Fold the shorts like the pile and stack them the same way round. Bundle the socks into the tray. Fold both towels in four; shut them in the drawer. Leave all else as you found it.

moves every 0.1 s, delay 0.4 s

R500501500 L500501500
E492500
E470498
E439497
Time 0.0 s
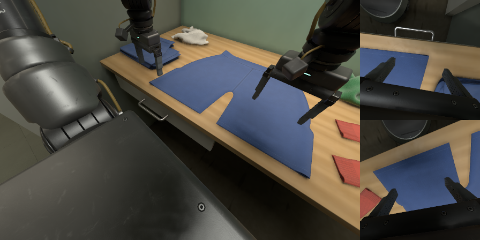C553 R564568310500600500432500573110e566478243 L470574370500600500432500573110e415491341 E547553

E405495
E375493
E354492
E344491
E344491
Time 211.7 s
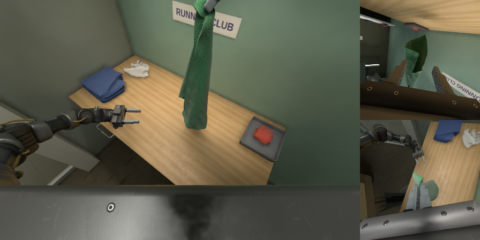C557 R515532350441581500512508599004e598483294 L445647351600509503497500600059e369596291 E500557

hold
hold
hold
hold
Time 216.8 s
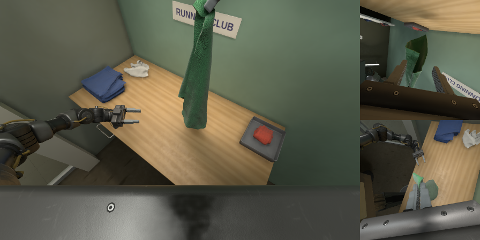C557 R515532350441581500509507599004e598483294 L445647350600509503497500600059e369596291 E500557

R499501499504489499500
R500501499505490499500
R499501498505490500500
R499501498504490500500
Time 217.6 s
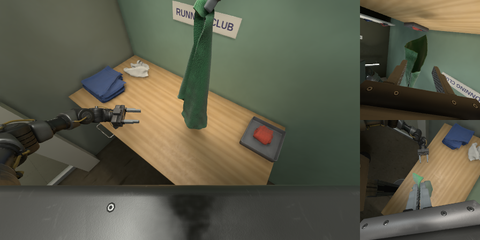C557 R514532349444583493481495598004e594481294 L445647350600509503497500600059e369596291 E500557

R500501498504490499500
R500501498504489500500
R499501499505489500500
R499501499505490499500
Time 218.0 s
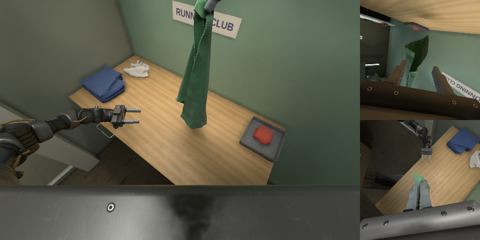C557 R514532348447584490467490594004e591480293 L445647350600509503497500600059e369596291 E500557

R500501499504490499500
R500500498504490499500
R499501498504489499500
R499501498504489499500
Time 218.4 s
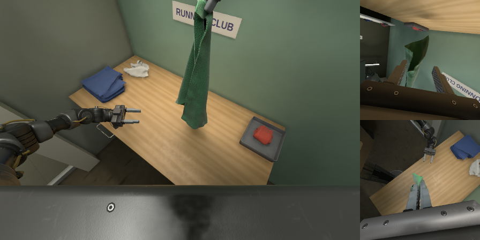C557 R514532348449585488454485587004e588479293 L445647350600509503497500600059e368596291 E500557

R500501498504490500500
R500500499505490500500
R500501498505489499500
R499500498504489499500
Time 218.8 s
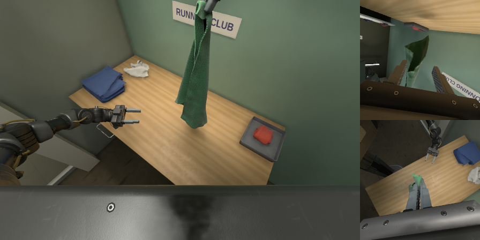C557 R513532347452586485441481579004e585477293 L445647350600509503497500600059e369596291 E500557

R499500498504490499500
R499501499504490499500e495499501
R500501499504490499500
R500501499504489499500
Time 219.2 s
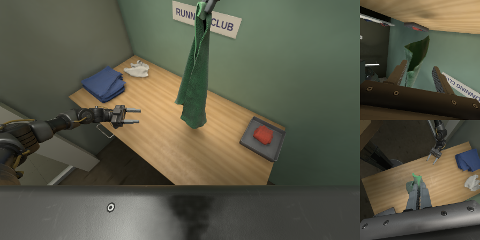C557 R513532347455588484430477568004e582476292 L445647350600509503497500600059e368596291 E500557

R500501499505490499500
R499501498505490500500
R499501497504490500500
R499500498504489499500
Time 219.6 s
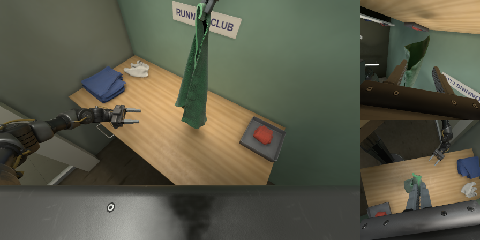C557 R513532346458589483421474556004e580476292 L445648350600509503497500600059e369596291 E500557

R500501499504489499500
R500501499505489499500
R499501498505490499500
R500500498504490499500
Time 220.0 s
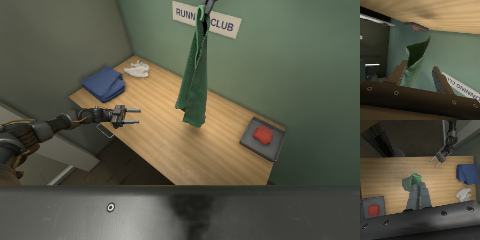C557 R513533346461591483414472543004e577474292 L445648350600509503497500600059e369596291 E500557

R500501498503492500500
R500501499502494500500
hold
R500500500501498500500
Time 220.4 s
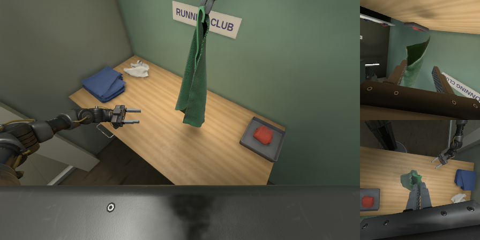C557 R512533345465592483409471528004e574473290 L445648350600509503497500600059e369596291 E500557

hold
hold
hold
hold
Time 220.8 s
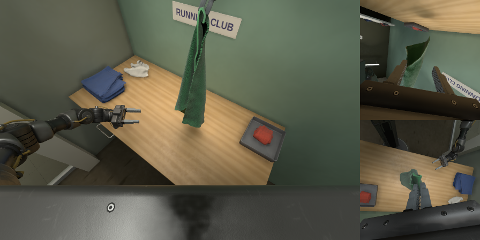C557 R512533345466592483407470523004e573473290 L445648350600509503497500600059e369596291 E500557

hold
hold
hold
hold
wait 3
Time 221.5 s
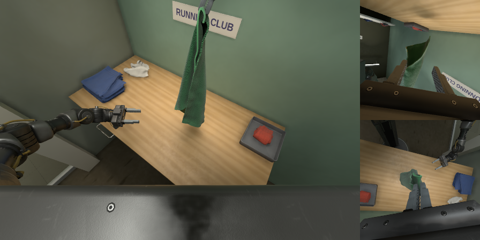C557 R512533345466593483407470522004e573472290 L445648350600509503497500600059e369596291 E500557

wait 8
L505498496
L510494493500501499496
L516491489500501498500
L520490487500502497493
L523489486500502497500
L524490488500502497497
L525492488500502498500
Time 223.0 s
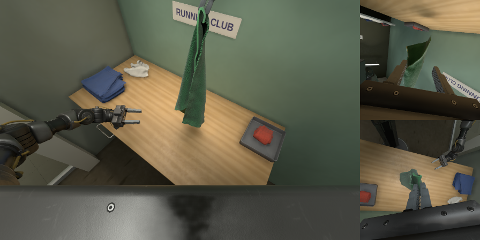C557 R512533345466593483407470522004e573472290 L447646349600508502498500600059e368596290 E500557

L525492489500502497497
L524494490500502497500
L525496490500502498500
L525497491501502498500
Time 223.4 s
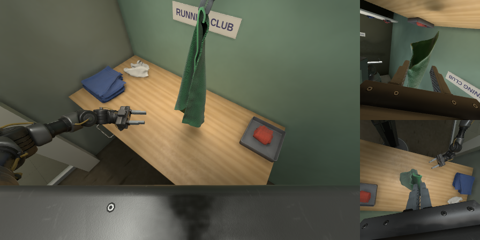C557 R512533345466593483407470522004e573472290 L457642343600504500500500600049e368598288 E500557

L526498491500501499497
L526499493
L527498495500500500500
L527499496
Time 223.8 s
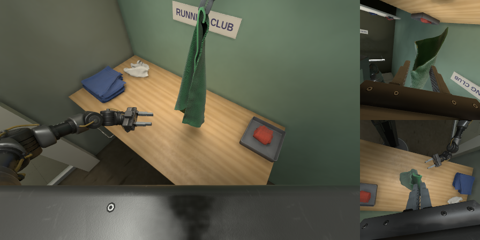C557 R512533345466593483407470522004e573472290 L467639339600501497503500600046e370601289 E500557

L528499497
L529500499e513506509
L528500500500500500497e514505510
L524500500
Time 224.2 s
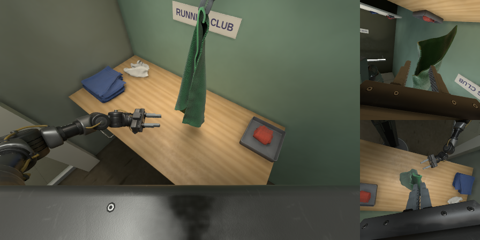C557 R512533345466593483407470522004e573472290 L477638337600500496504500600043e374604290 E500557

L517500500
L509501500
hold
hold
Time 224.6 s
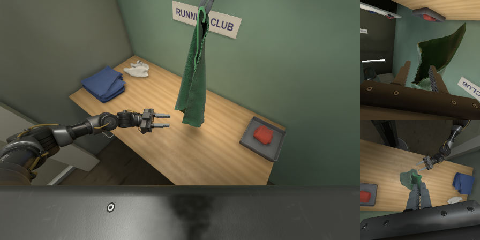C557 R512532345466593483407470522004e573472290 L489637336600500496504500600040e380607294 E500557

hold
hold
R501501500
hold
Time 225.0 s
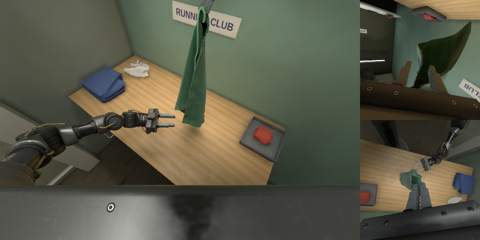C557 R512532345466593483407470522004e573472290 L492637336600500496504500600040e381607295 E500557

hold
hold
L503500500
L507500499
L512500499
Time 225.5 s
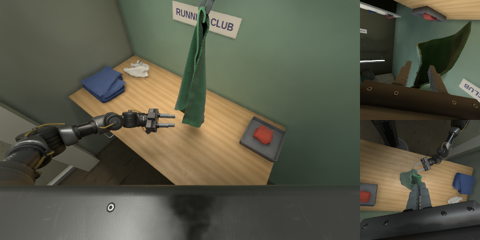C557 R512532345466593483407470522004e573472290 L492637336600500496504500600040e381607295 E500557

L515501499
L516501499
L516501499
L515501499
L515501498
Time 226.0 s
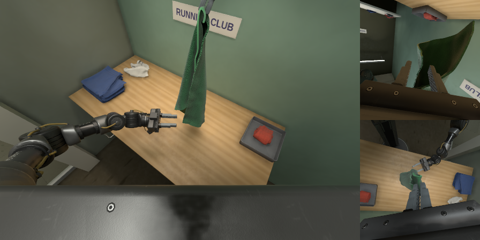C557 R512532345466593483407470522004e573472290 L496637336600500496504500600040e384608296 E500557

L516501498
L516502499
L513501499
L509501499
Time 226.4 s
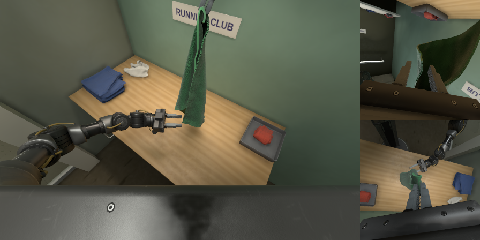C557 R512532345466593483407470522004e573472290 L503637336600500496504500600040e388610297 E500557

hold
L502501500
L500501500
hold
